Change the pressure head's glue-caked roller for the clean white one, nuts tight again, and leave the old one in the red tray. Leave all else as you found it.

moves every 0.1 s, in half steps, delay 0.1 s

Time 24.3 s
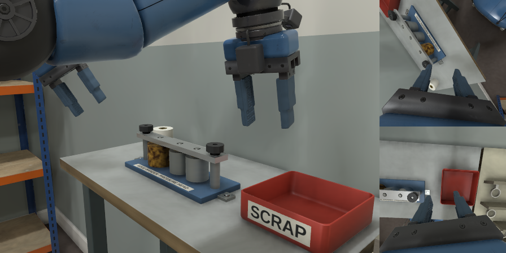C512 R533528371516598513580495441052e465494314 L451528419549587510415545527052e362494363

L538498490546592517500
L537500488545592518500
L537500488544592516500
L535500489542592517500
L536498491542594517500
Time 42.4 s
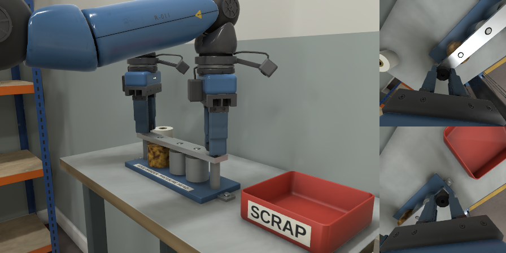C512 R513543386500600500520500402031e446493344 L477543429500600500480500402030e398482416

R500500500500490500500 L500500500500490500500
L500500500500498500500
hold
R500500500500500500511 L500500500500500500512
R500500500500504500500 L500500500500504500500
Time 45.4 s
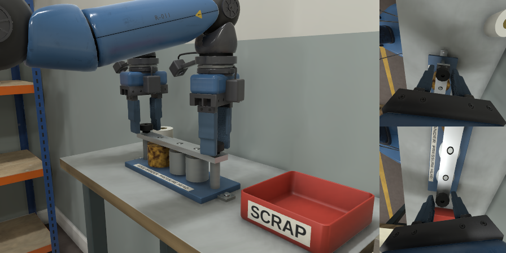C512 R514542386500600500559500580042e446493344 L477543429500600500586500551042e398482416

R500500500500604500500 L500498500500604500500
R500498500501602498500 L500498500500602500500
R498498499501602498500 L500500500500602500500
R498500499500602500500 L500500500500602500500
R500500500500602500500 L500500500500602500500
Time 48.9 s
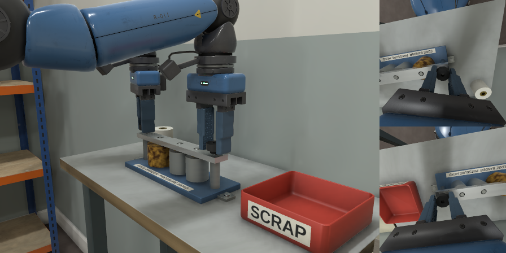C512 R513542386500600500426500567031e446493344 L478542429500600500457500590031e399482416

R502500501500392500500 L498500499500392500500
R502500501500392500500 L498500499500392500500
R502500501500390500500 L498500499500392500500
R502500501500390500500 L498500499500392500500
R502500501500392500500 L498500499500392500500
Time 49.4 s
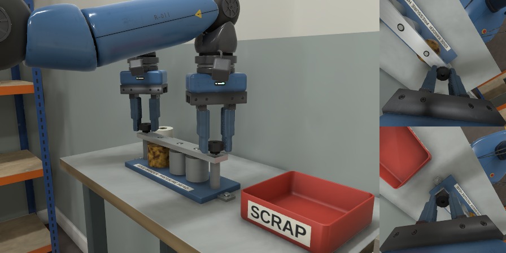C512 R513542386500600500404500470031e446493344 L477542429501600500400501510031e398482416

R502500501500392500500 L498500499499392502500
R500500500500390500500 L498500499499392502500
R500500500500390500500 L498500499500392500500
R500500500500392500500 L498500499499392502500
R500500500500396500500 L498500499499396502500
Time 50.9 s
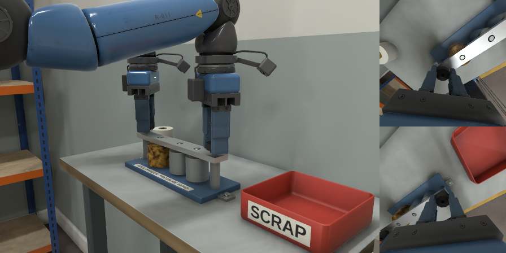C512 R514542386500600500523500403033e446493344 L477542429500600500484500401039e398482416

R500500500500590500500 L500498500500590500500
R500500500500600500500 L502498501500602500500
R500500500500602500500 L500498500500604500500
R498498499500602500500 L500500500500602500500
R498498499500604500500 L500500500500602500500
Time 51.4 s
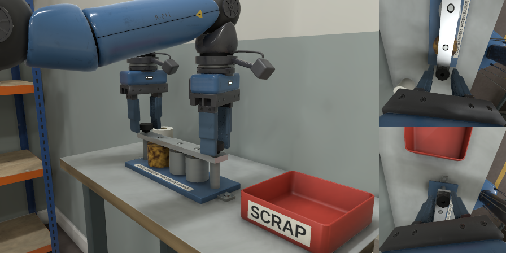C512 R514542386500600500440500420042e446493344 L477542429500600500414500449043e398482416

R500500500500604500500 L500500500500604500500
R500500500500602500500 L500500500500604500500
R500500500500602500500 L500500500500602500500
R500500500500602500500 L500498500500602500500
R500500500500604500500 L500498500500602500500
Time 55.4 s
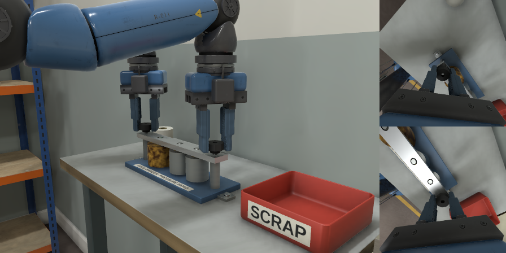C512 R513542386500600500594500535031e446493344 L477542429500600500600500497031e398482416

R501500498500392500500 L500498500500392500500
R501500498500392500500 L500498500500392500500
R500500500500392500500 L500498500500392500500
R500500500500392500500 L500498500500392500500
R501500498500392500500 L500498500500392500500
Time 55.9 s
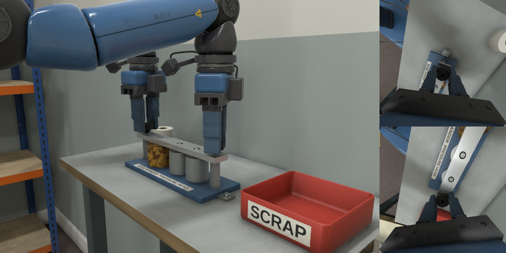C512 R513542386500600500508500600031e446493344 L478542429500600500546500589031e398482416

R501500498500392500500 L498498499500392500500
R500500500500392500500 L498498499500392500500
R502500501500392500500 L498498499500392500500
R502500501500392500500 L498498499500392500500
R502500501500392500500 L498498499500392500500
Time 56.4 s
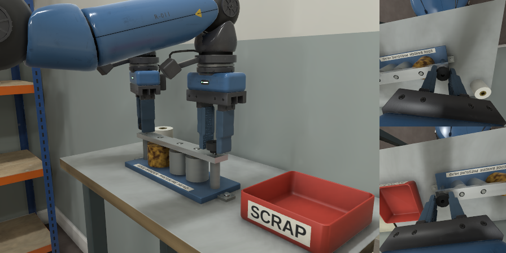C512 R513542386500600500425500567031e446493344 L478542429500600500456500590031e398482416

R500500500500392500500 L498498499500392500500
R500500500500392500500 L498498499500392500500
R500500500500392500500 L498498499500392500500
R500500500500392500500 L498498499500392500500
R500500500500392500500 L500498500500392500500
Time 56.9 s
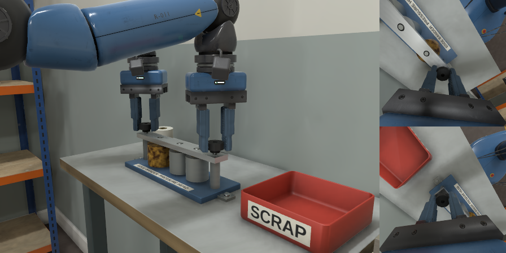C512 R513542386500600500404500470031e446493344 L477542429500600500400500509031e398482416

R500500500500392500500 L500498500500392500500
R500500500500392500500 L500498500500392500500
R500500500500392500500 L500498500500392500500
R500500500500392500500 L500498500500392500500
R500500500500396500500 L500498500500396500500
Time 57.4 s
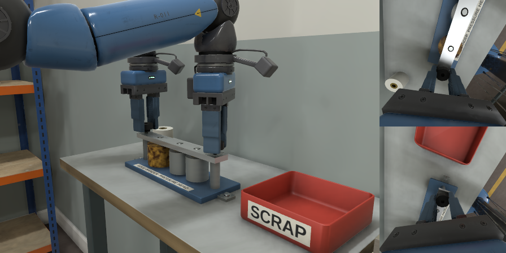C512 R513542386500600500476500403031e446493344 L477542429500600500441500419031e399482416

R500500500500414500500 L500498500500416500500
R500500500500438500500 L500498500500438500500
R500500500500468500500 L500498500500466500500
R500500500500490500500
hold
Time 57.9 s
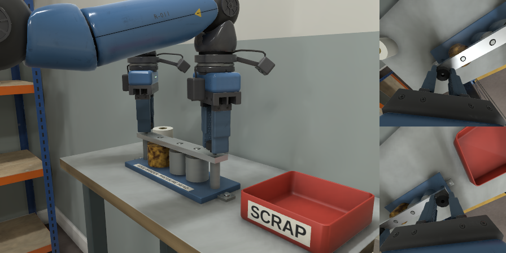C512 R513542386500600500534500406031e446493344 L477542429500600500495500400031e399482416

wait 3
L500496500
hold
hold
R500500500500502500511 L500496500500504500512
R500500500500508500500 L500496500500508500500
R500500500500520500500 L500496500500520500500
R500500500500538500500 L500496500500538500500
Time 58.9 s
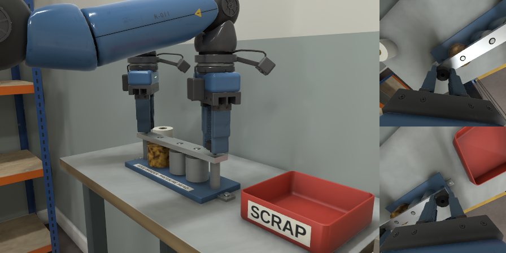C512 R514542386500600500527500404040e446493344 L477542429500600500487500401031e399482416

R500500500500568500500 L500496500500566500500
R500498500500594500500 L498500499500592500500
R500498500500604500500 L498500499500604500500
R500500500500606500500 L498500499500608500500
R498500499500608500500 L498500499500608500500
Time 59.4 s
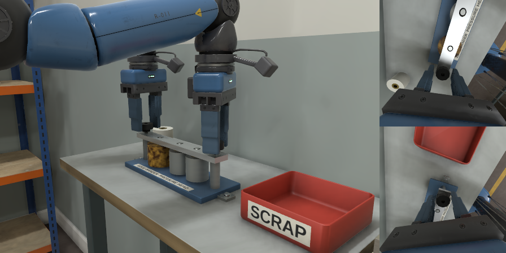C512 R514542386500600500455500411042e446493344 L478541429500600500424500435043e398482416

R498500499500608500500 L500500500500608500500
R500500500500606500500 L500500500500608500500
R500498500500606500500 L500500500500608500500
R500498500500608500500 L500500500500608500500
R500500500500608500500 L500500500500606500500
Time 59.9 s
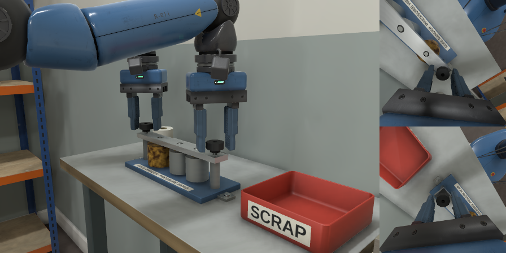C512 R514542386500600500400500503042e446493344 L477542429500600500409500541043e398482416

R500500500500608500500 L500500500500606500500
R498500499500608500500 L500498500500608500500
R498500499500608500500 L500498500500608500500
R500498500500604500500 L498500499500604500500
R500498500500584500500 L498500499500584500500
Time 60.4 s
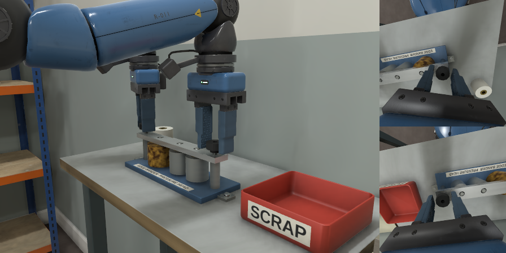C512 R514542386500600500450500586042e446493344 L477542429500600500487500599043e398482416

R500500500500560500500 L500500500500560500500
R500500500500532500500 L500500500500532500500
hold
L500498500502502501500
hold
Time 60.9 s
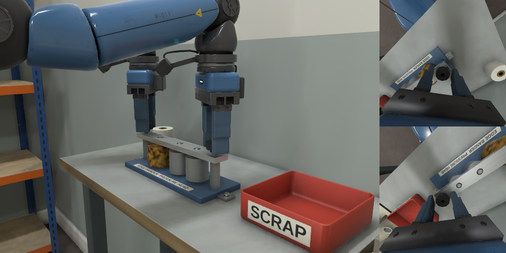C512 R514542386500600499476501597042e446493344 L477542429500600500515500599043e398482416

hold
hold
hold
L498500499
L498502499
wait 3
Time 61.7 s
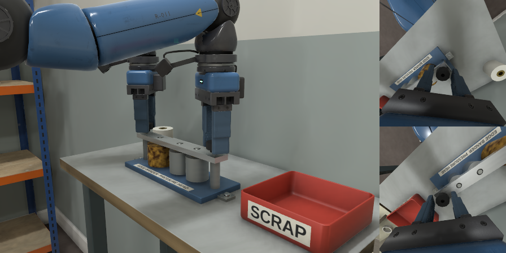C512 R514542386500600499476501597042e446493344 L477542429500600500516500599043e398482416

R499500497500500500460 L500498500500498500460
R499500497500498500460 L499498502500496500460
R500500500500492500460 L499500502500492500460
R500500500500484500500 L500500500500484500464
R501500498500464500468 L500500500500464500500
R501500498500442500500 L500500500500444500500
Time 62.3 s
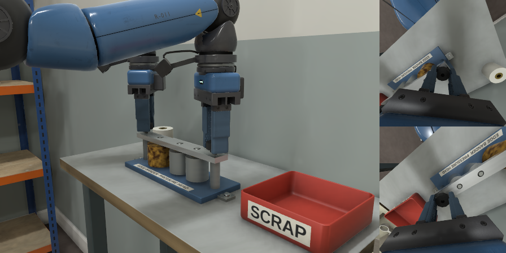C512 R514542386500600500470500595031e446493344 L477542429500600500508500600031e399482416

R501500498500420500500 L500500500500422500500
R501500498500406500500 L500500500500404500500
R501500498500398500500 L500500500500398500500
R501500498500396500500 L499500502500398500500
R501500498500396500500 L499500502500398500500
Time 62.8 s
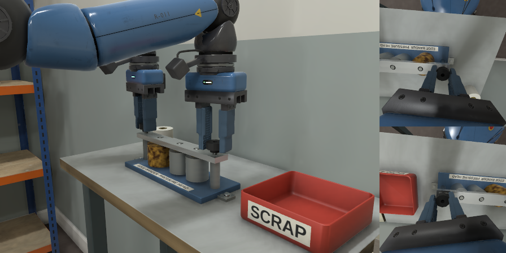C512 R513542386500600500412500548031e446493344 L477542429500600500437500578031e399482416

R501500498500396500500 L499500502500396500500
R501500498500396500500 L499500502500396500500
R501500498500398500500 L499500502500398500500
R501500498500396500500 L499500502500398500500
R501498498500396500500 L499500502500398500500
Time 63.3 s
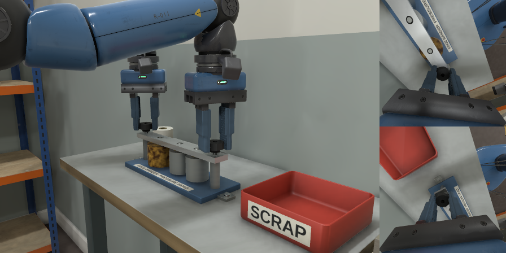C512 R513542386500600500416500446031e446493344 L478542429500600500402500482031e399482416

R501498498500396500500 L499498502500396500500
R501496498500398500500 L499496502502396501500
R501494498498398499500 L497496501502398501500
R501494498498400499500 L497494501500402500500
R501494498501420498500 L497494501500420500500
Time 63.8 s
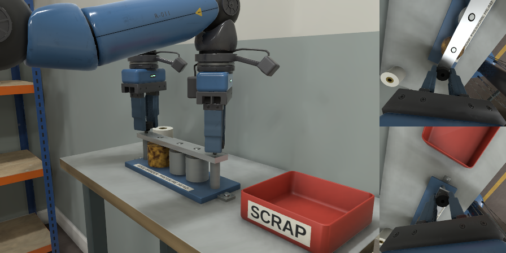C512 R513541386500600500489500401031e446493344 L478541429500600500451500413031e398482416

R500494500501442498500 L500494500502442501500
R500496500500468500500 L500496500502468501500
hold
hold
R501482498 L497482501
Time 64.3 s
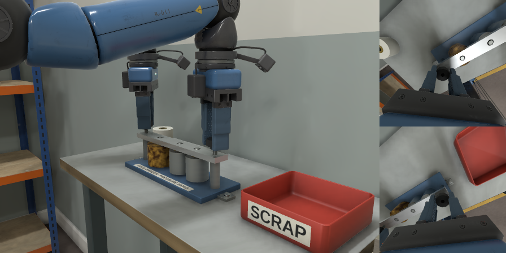C512 R513541386500600500534500406031e446493344 L477540429500600500495500400031e399482416

R499468493500508500500 L491466505500500500500
R495472472498536499500 L463474518500498500500
R488484449500564500500 L437492533500496500500
R485494436500580500500 L425514540500494500500
R485500432500586500500 L428534538500494500500
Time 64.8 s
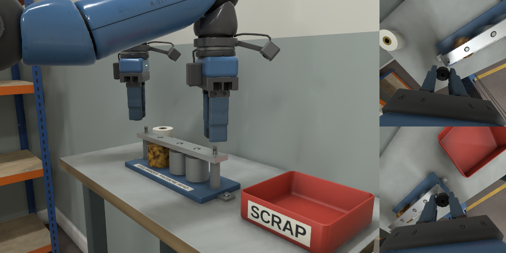C512 R513535380500600500509500400031e444494342 L470536433500600500497500400031e392486417

R488504431498588499500 L452562524
R489506431498588499500 L479582512
R490512439500586500500 L494586504
R491522448499586502500 L499578502
R493536462499588502500 L500554500
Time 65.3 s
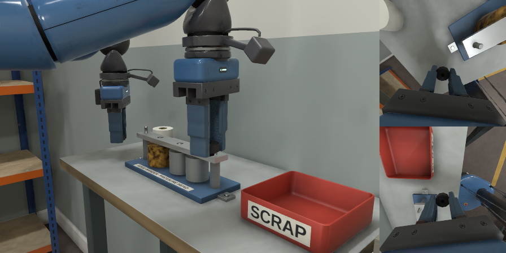C512 R509537360500600501426501432031e434495335 L459555439500600500500500400031e383489417

R495550478500588500500 L500532500
R498560490498588499500 L500514500
R499566497498586499500 L498504499
R500566500501580498500
R500558500501568498500
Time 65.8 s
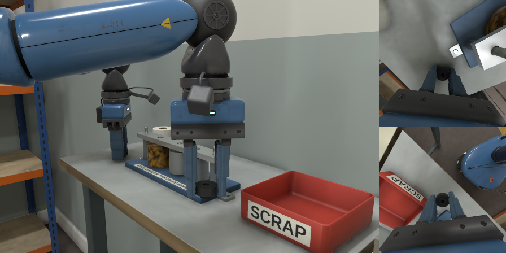C512 R508551355500600500400500501031e431495335 L459561439501600500500500400031e383489417

R500542500500542500500
R500528500500518500500
R499514502
hold
hold
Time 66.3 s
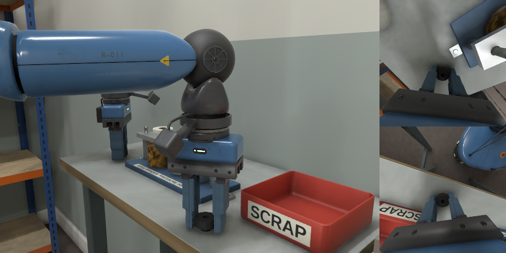C512 R508562356500600500407500535031e431495335 L459561439501600500500500400031e383489417

hold
R500500500500500500500 L500500500
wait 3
R500500500500500500540 L500500500500500500522
R500500500500500500540
R500500500500500500540
R500500500500500500534
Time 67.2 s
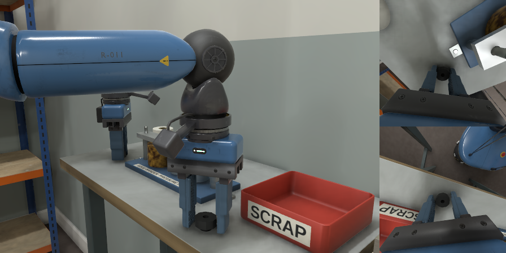C512 R508562356500600500407500536048e431495335 L459561439500600500500500400031e383489417

hold
hold
R500492500 L500494500
R500474500 L500480500
R500452504503512499500 L498458499
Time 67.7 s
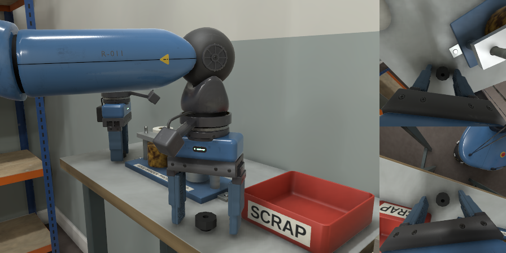C512 R508560356500600500407500536074e431495335 L459560439500600500500500400053e383489417

R501432513511542494500 L498434499
R502418521519572491500 L501414498
R502414525525592494500 L507406494500504500500
R502420525528600497500 L519416482499514502500
R504434521530602502500 L544444461499530502500
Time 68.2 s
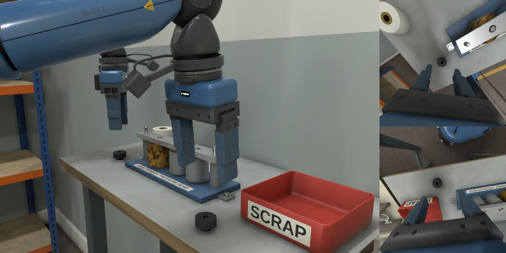C512 R508540360509599513442495581074e427495334 L460540438501600500497500400053e383490417

R502454516527604508500 L567474445500544500500
R502476510522604514500 L575492437500550500500
R503490503520602520500 L576500434500552500500
R502496501519602522500 L576502434500552500500
R500500500519604522500 L575502435500552500500
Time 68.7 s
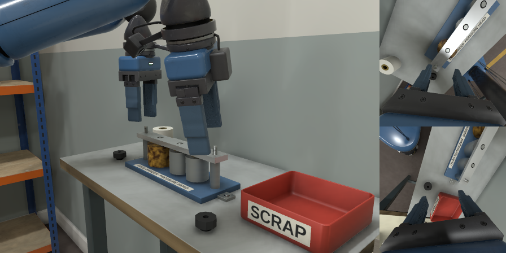C512 R509531363516597521536475590074e424495333 L479535422500600500455500411053e397483414

R498500499516604523500 L574502435500552500500
R498500499516602523500 L566512442498546499500
R500500500517596521500 L544538461499530497500
R500500500516586518500 L522554481499516497500
R499500502511564514500 L507548494
